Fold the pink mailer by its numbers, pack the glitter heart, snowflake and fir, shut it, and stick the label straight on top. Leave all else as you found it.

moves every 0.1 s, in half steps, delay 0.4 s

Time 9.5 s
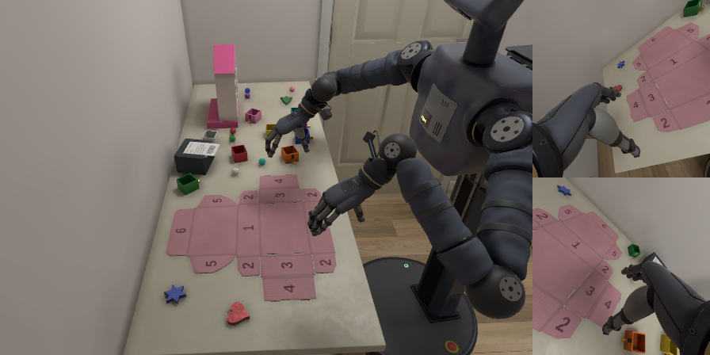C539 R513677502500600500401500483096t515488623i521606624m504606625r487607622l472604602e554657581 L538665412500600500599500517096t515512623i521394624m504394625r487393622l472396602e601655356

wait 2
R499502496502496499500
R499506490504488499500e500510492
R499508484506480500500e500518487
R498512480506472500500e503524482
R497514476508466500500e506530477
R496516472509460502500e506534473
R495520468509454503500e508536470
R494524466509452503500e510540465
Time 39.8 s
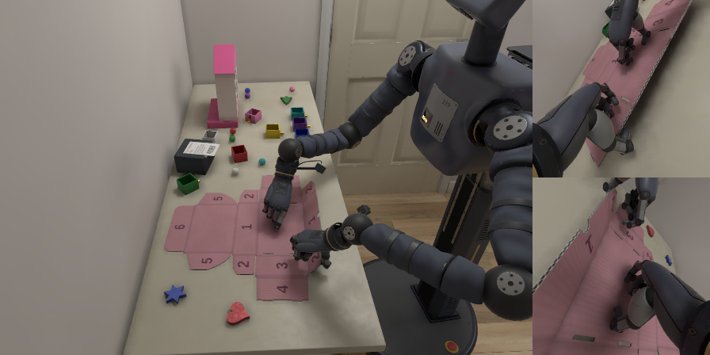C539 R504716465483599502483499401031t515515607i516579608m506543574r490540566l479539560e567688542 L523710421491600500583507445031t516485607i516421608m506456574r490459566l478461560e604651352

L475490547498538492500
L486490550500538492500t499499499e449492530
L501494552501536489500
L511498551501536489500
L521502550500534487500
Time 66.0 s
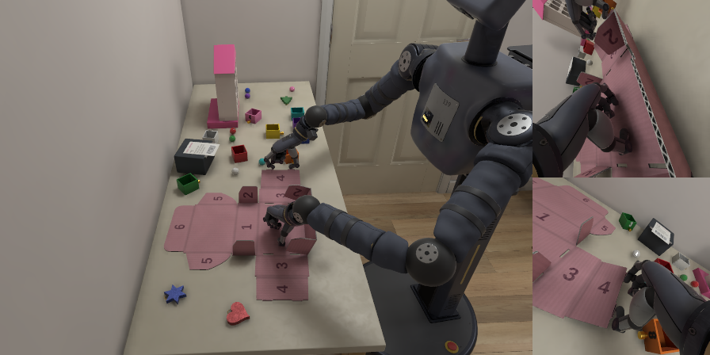C539 R508708519496598480400496501030t512516607i516578607m506543574r490540566l479539560e589682584 L503716449465593493521500402030t514485607i516422607m506456574r490459566l478461560e577658374

R494542473477502499500
R493558485483502499500t500498500 Lt502500502
R492544494484506509500t500499500
R496536495487514519500t499499500
R500526492491518526500t498499500
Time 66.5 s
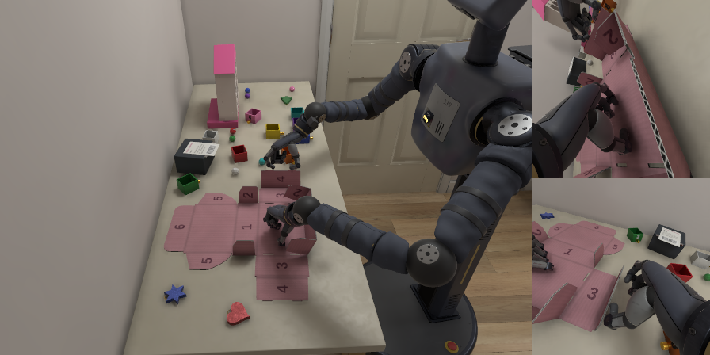C539 R508704509497588453400497500031t524515607i516578607m506543574r490540566l479539560e592683583 L503716449465593493520501402030t514484607i516422607m506456574r490459566l478461560e577658374

R498516488494518529500t497499500
R497508478497516530500t496499500
R497502470498512528500t497500500 Li500500502
R497498461499506519500t500499500
R495494456503504510500 Lt502500502
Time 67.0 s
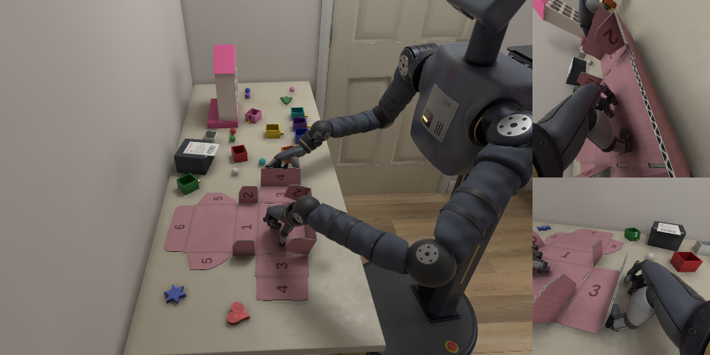C539 R508712507480581444402483510031t520515607i516578607m506543574r490540566l479539560e605689578 L503716449465593493520501402030t514484607i516421607m506456574r490459566l478461560e578658374

R494484452507504502500t509498500
R494472452512506498500 Li500498503
R499466450515502502500 L506538498t504499502i500496503
R503468447518496505500t514497501 Li500494503
R508476452521494502500t511498500 L506538500i500493504
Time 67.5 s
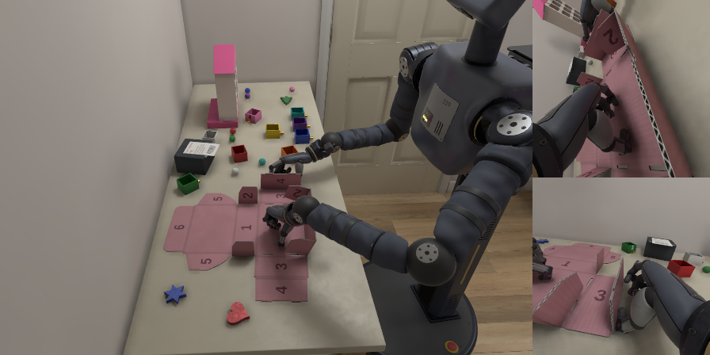C539 R508711502462577448407466516029t506516606i516578607m506543574r490540566l479539560e616696565 L502716449465593493520500402029t513485607i516424607m506456574r490459566l478461560e577658374

R507480462521494500500t508498500 Li499493504
R497494503504500501500t504499499 Lt506501503
R488508550487506500500 Li499492504
R487504581487506500500t501499499e518478572 L505536503
R490490585494502500500t500499500e508472581 Lt506502503i499491504
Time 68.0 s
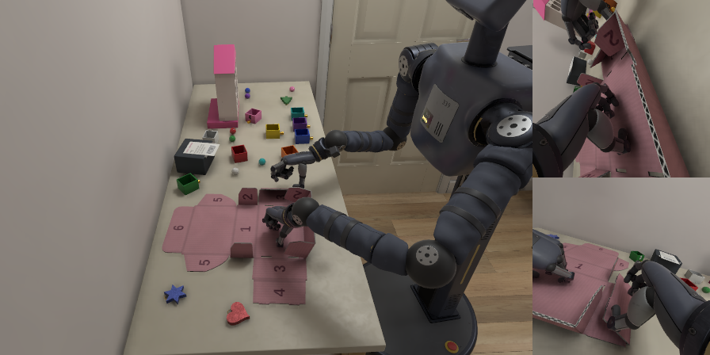C539 R510703491463584460408462507031t520515607i516578607m506543574r490540566l479539560e612699555 L502716448465593494520501402028t512483607i516425606m506456574r490459566l478461560e578658374

R493490552t498499500 Lt507502503i499490504
Rt494500500 L506538500i499489504
Rt496500500
Rt495501500 Lt508502503i499488504
Rt496501499 Lt508503503
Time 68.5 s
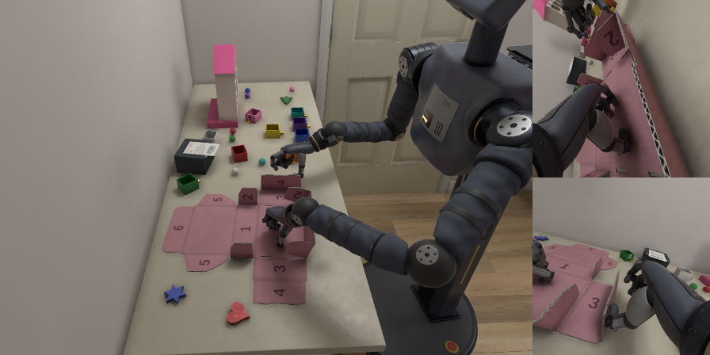C539 R509701505462582457408462511031t523514607i516578607m506543574r490540566l479539560e613695566 L502716448465593494520501402028t512483607i516425607m506456574r490459566l478461560e578658374

Rt497501500 Li499488505
R496504501t499500500 Li499488505
Rt501500500 Lt509503504
Lt509504504i499488505
R494502502
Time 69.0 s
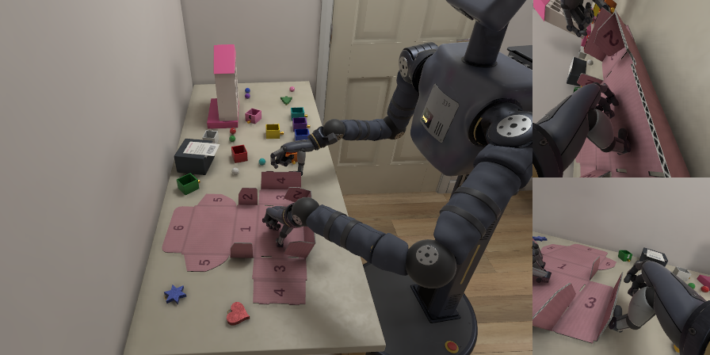C539 R509701506462582457408462511030t515516607i516578607m506543574r490540566l479539560e614695568 L502716448465593494520501402028t512483607i516423607m506456574r490459566l478461560e578658374

Li499488504
Lt509503503
hold
R494494502502494499500t501505499i501495500
R494476506506484500500
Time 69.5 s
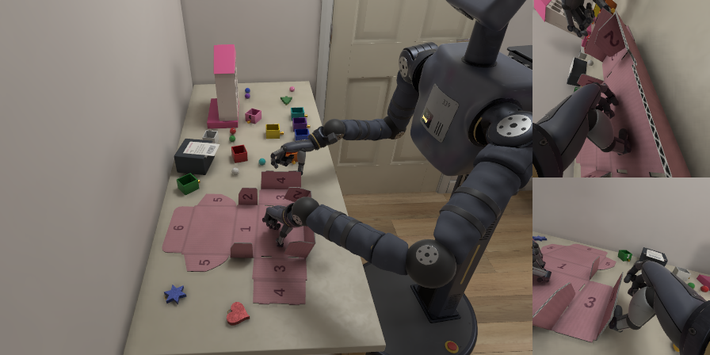C539 R509701506462582457408462511030t516516607i516578607m506543574r490540566l479539560e614695568 L502716448464593494519501402030t512484607i516422608m506456574r490459566l478461560e578658374

R492470507511474503500i501495500 Lt510503503
R492478502515468502500t500505499i500495498m500500499r500500499l500500499
R492488500515466502500t501513497i502488496m500500497r500500497l500500497
R492494500515466502500t502519494i503483493
R492496500515468502500t500496501i499504502m500500501r500500501l500500501
R491496498513468502500l500500502 Lt510503503i499490504
